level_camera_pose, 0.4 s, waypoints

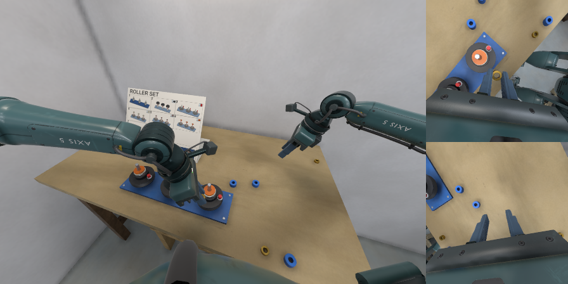R 260 343 388, -29 94 20, 59 1 81, 38. L -34 356 216, 34 94 6, 18 0 -98, 19. Base. Camera 489, 0 61 79, 100 0 0
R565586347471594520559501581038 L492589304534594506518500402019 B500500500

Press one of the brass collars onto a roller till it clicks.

L460585322529594518553500415000
